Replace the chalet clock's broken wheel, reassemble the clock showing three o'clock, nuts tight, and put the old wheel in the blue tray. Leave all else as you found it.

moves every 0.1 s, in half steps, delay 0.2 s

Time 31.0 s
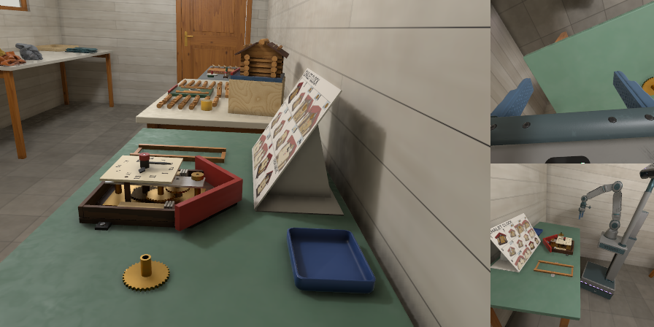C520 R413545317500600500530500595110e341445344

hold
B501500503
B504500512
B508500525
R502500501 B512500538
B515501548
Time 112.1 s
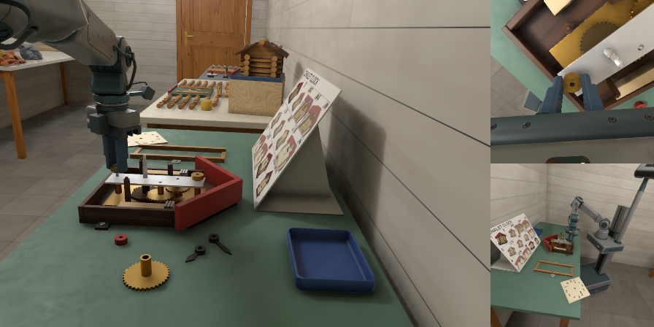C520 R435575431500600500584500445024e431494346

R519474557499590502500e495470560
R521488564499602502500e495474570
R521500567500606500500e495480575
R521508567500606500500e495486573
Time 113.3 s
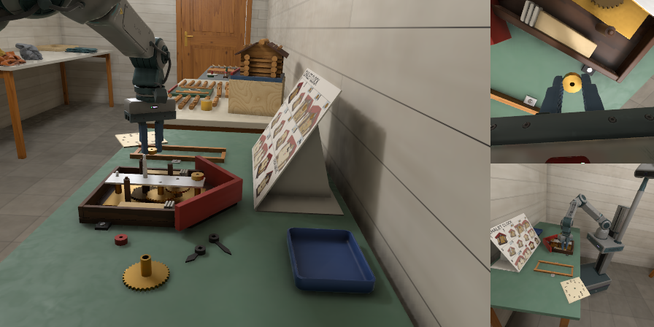C520 R447577464500600500412500452024e427487385

R502550504501514498500e508522515
R499532502e506516508
R498514499
hold
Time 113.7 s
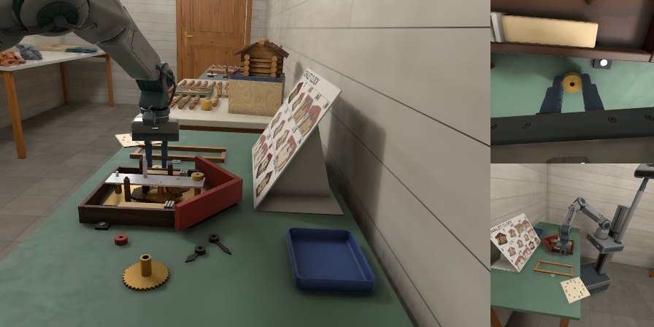C520 R448590468500600500401500485024e428493392

R500506497499500502500
hold
hold
R500502500
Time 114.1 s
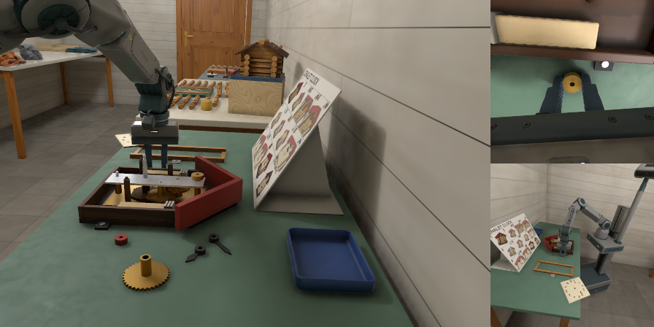C520 R448592468500600500401501485024e429493392

R500500500500500500515
hold
hold
hold
R500496500
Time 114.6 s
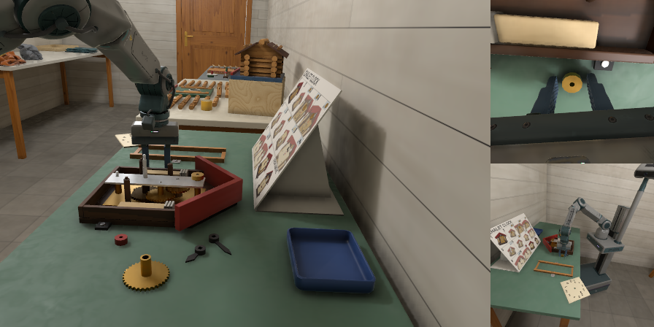C520 R448592468500600500401500486039e429493392

R500478500
R501458498500506500500
R509440489499536502500
R516432479499570502500
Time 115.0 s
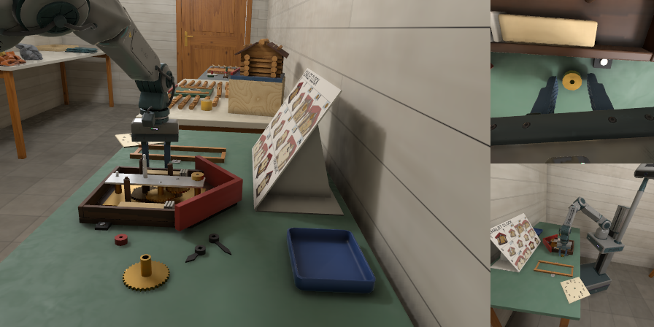C520 R448589468500600500401500486039e428492392

R524438470500594500500e475450480
R529448464500606500500e475456480
R535458457499610502500e475460483
R537464452499612502500e475462486
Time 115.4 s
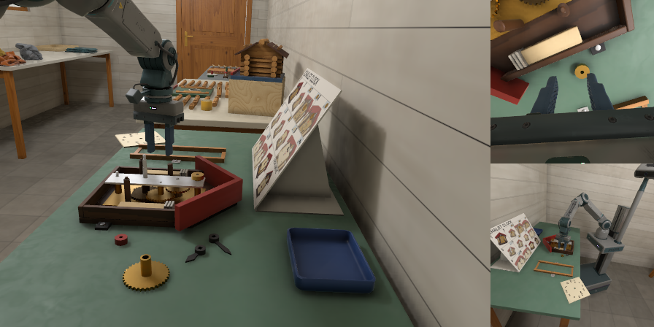C520 R452575463500600500409500540039e423483389

R539472449499612502500e476468487
R542478449500612500500e480474490
R542482449500612500500e482478490
R542486446500612500500e485480492
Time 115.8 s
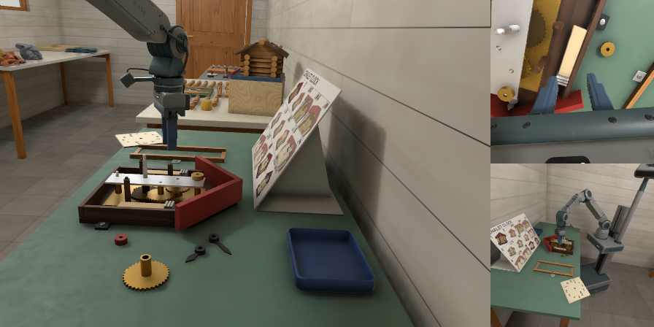C520 R461568453500600500469500595039e418475385

R543492445499612502500e488486495
R545496446499610502500e491492498
R546504445500608500500e497496497
R543510445500602500500
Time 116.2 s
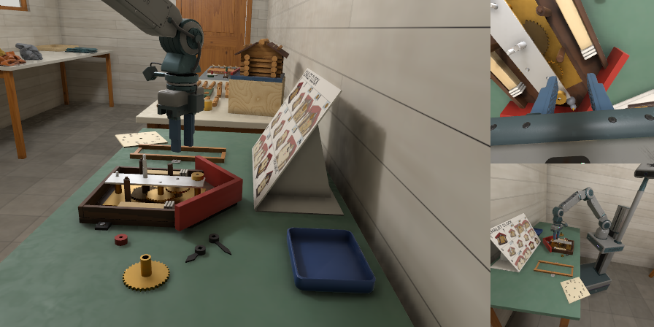C520 R470565441500600500551500586039e415470384

R533520457500570500500
R520528475500536500500
R509520489500514500500
hold
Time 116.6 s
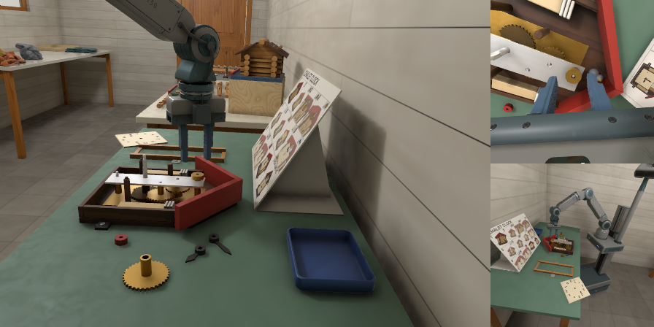C520 R478568431500600500592500540039e415471383

hold
R498514499
R498528499
R498536499
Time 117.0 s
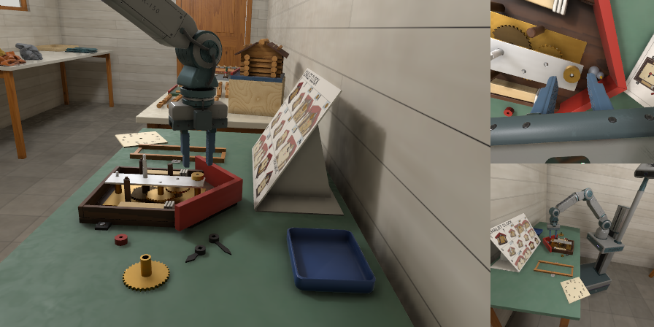C520 R478570430500600500593500537039e416472383

R500532500
R500520500
R500506500500500500461
hold
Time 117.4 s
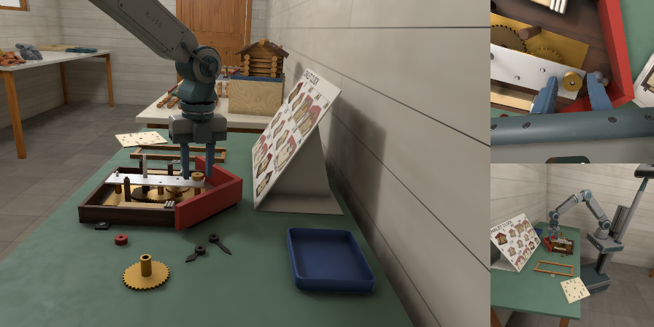C520 R478577430500600500593500537039e418474384

hold
hold
R500498500500492500500
R500498500500452500500
R500498500500410500500e514510472
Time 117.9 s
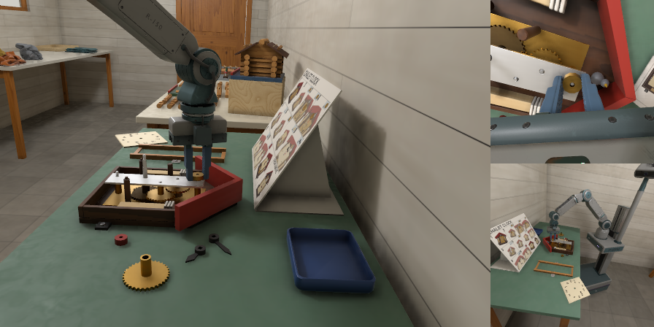C520 R478578430500600500593500537024e418474384

R500498500501390498500
R500498500501386498500
R500498500501386498500e518514465
R500498500501386498500
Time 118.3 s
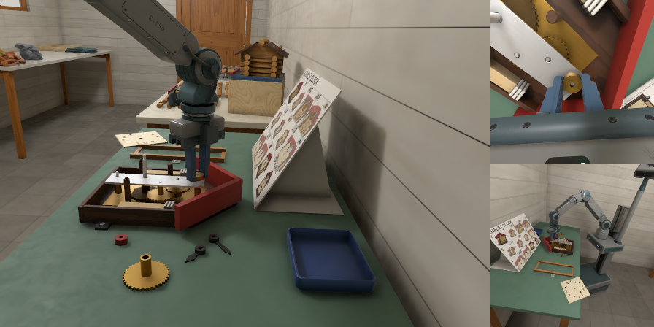C520 R478578430500600500559500581024e420476380

R500496500501386498500
R500496500501386498500e516520466
R500496500503386500500
R500496500503386500500
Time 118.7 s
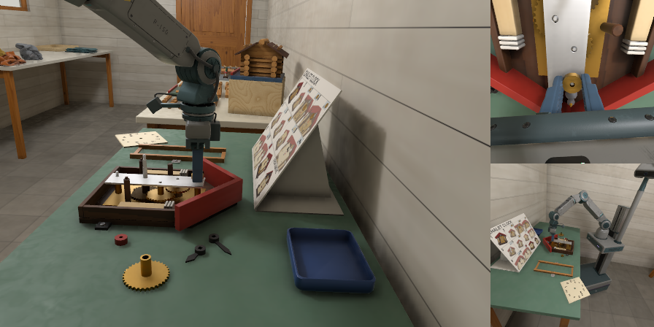C520 R478578430500600499478501597024e424479374

R500496500503386500500
R500496500501384498500e515522471
R500496500501386498500
R500496500503386500500
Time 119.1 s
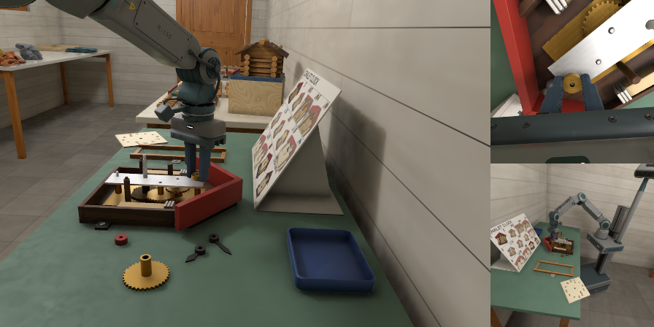C520 R478578430500600499412500547024e428484368

R500496500501386498500e515528473
R500496500501386498500
R500496500501386498500
R500496500501386498500e511526481
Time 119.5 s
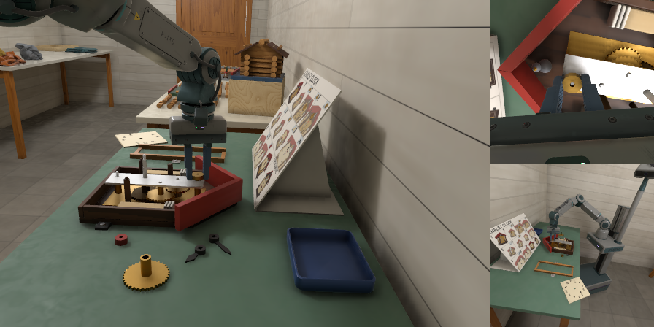C520 R478578430500600499407500463024e431490362

R500496500503384500500
R500496500503384500500
R500496500501386498500e510528482
R500494500501394498500
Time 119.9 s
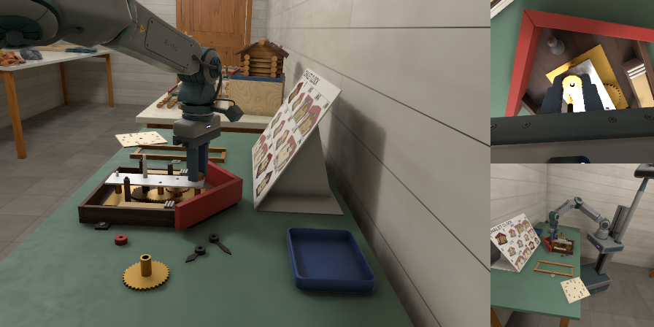C520 R478578430500600499467499406024e434496358

R501494498501434498500
R501496498503476500500
hold
hold
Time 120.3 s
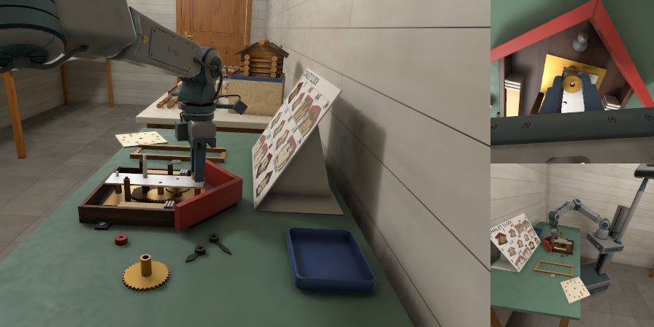C520 R478578430500600499534499406024e436501356

R500496500501500498515
hold
R498498499
hold
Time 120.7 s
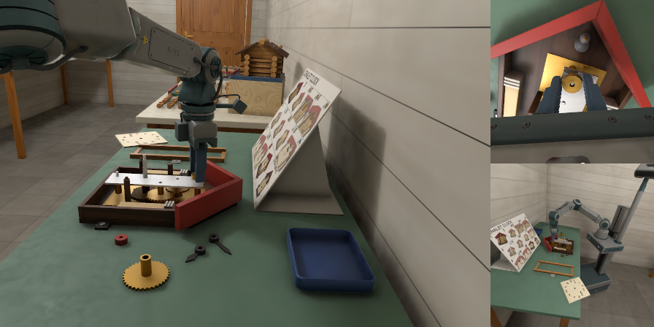C520 R479578430500600500539500408039e436501356

R500500500500510500500
R500502500499548502500
R500502500499588502500e495484509
R499500502500608500500
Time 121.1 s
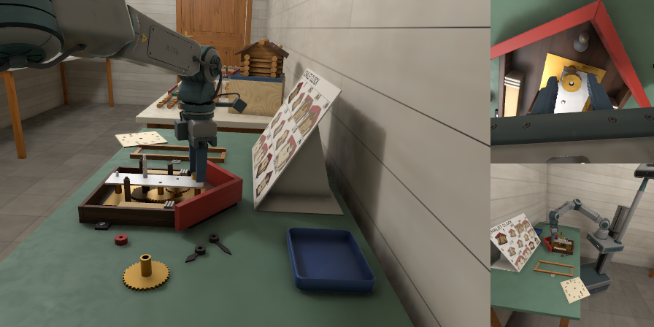C520 R478577430500600500536500407039e435500355

R498500499500612500500
R499498502502614501500e490474515
R500498500500614503500
R500500500499612502500
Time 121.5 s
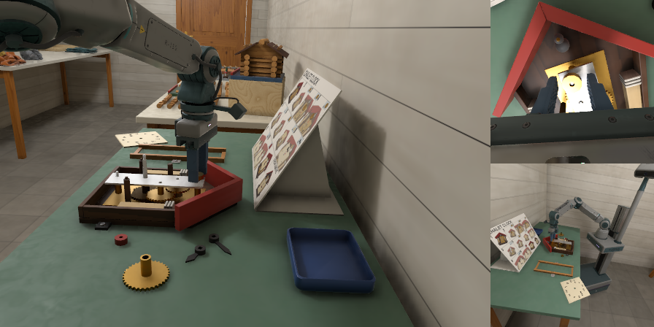C520 R478577430500600500464500407039e434495358

R499500502500612500500e487474521
R499500502500612500500
R500500497499612502500
R500498500499612502500e487478524
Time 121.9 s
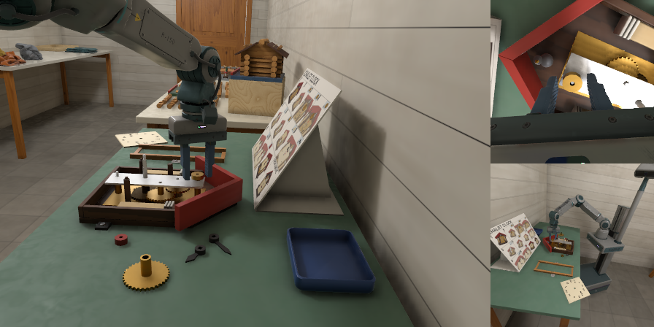C520 R478577430500600500406500465039e431489362

R500500500499614502500
R500500500500614500500
R499498502500612500500e485478524
R500500500500612500500
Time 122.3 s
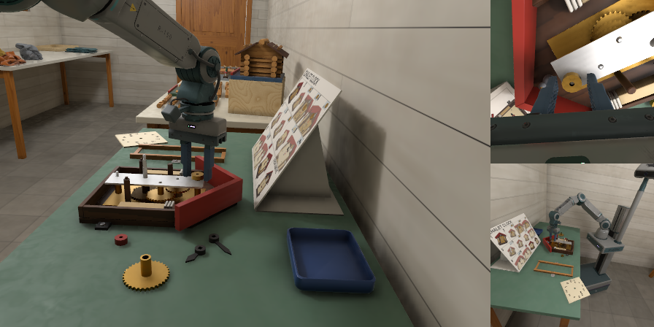C520 R478578430500600500412500547039e428484367

R501502498500612500500
R500500500500612500500
R499498502500612503500e486484525
R500500500500612503500
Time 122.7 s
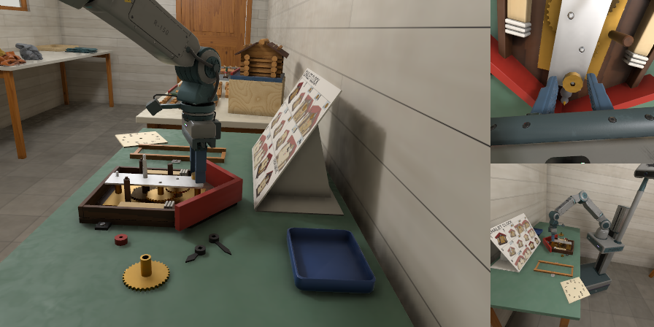C520 R479578430500600500477500597039e424479373

R501502498500612500500
R499500502498612499500e482488530
R499498502500612500500
R501500498500612500500
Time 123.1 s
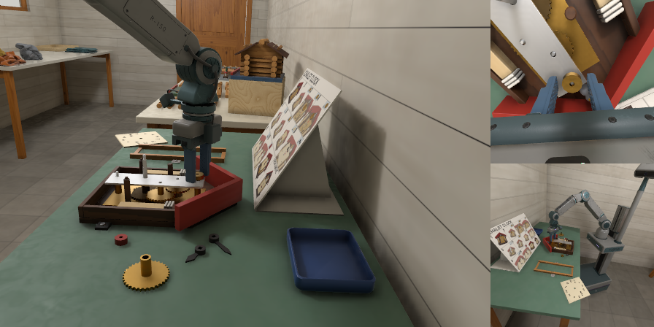C520 R479578430500600500558500582039e421476380

R500500500499612502500
R500500500499612502500e485492529
R500500500500606500461
R498500499500566500500
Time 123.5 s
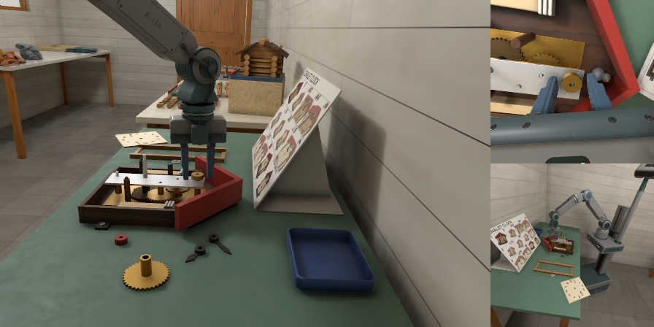C520 R478577430500600500598500522039e417474387

R498500499500524500500
R500500500
R500500500500490500500
R500500500500450500500
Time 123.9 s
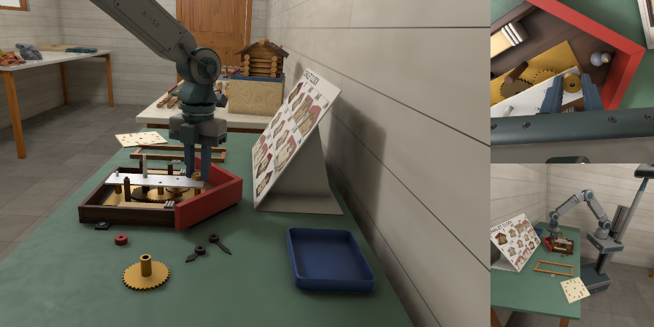C520 R478577430500600500592500461024e415473390

R500500500500410500500e514506472
R500500500500392500500
R500498500501388498500
R500498500501386498500e518510465
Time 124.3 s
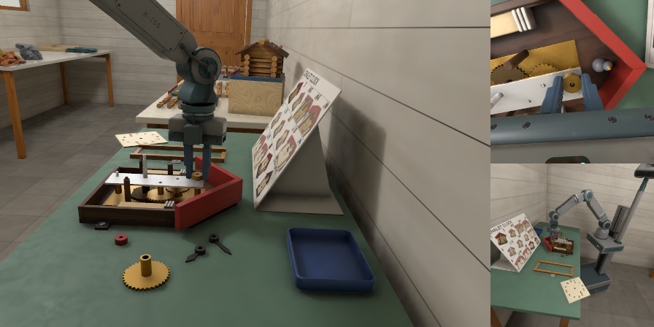C520 R478577430500600500599500485024e416474388

R500498500501386498500
R500498500503386500500
R500498500503388500500
R500498500501388498500e519516466
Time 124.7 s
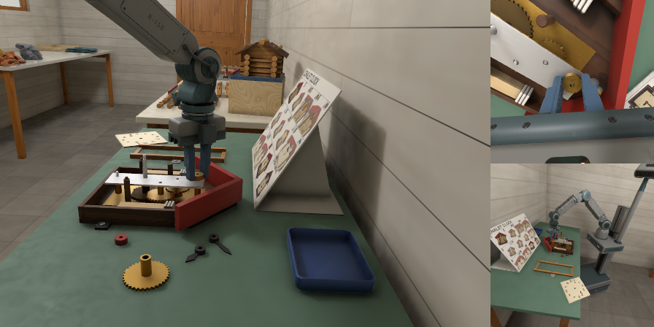C520 R478577430500600499570500572024e420476381

R500498500501386498500
R500498500503386500500
R500498500503388500500
R500498500501388498500e518522468
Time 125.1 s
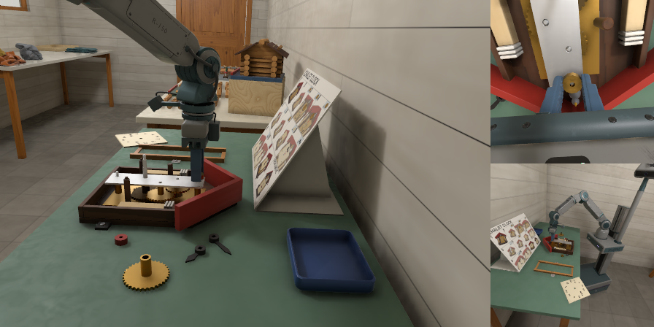C520 R478578430500600499492501600024e424479374

R500498500501386498500
R500496500501386498500
R500496500500388500500
R500496500500388500500e515528473
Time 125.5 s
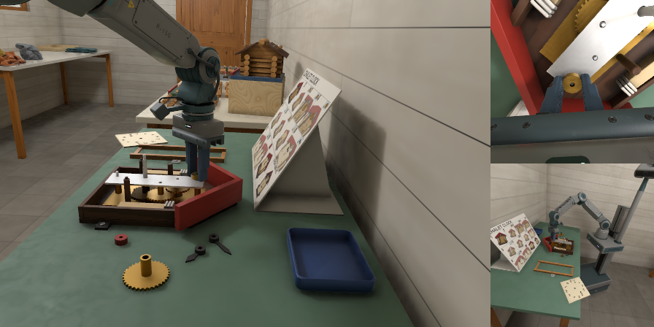C520 R478578430500600500420501560024e427483368

R500496500501386498500
R500496500503386500500
R500496500501386498500
R500496500501386498500e514528478
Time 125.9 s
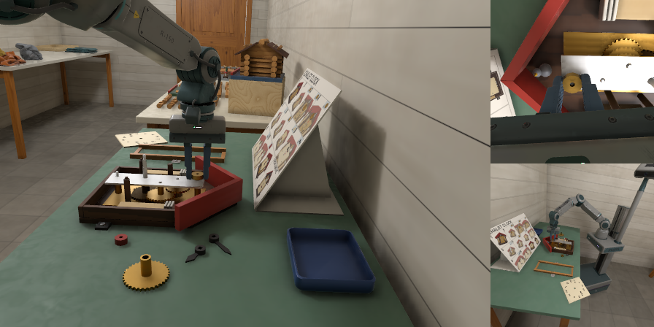C520 R478578430500600499400500490024e430489363

R500496500501388498500
R500496500501388498500
R500496500501386498500e510528482
R500496500501386498500
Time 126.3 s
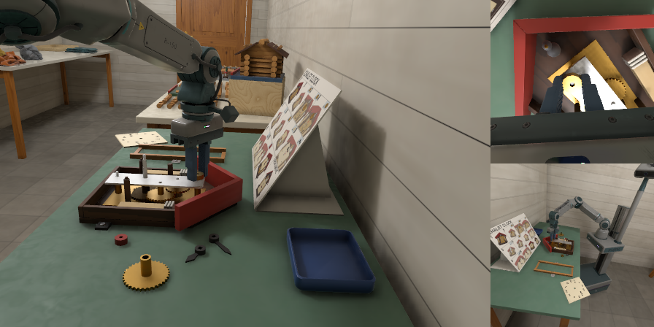C520 R478578430500600499442499418024e433495359

R500496500503386500500
R500496500503386500500e509526484
R500496497501396498500
R500496497501434498500
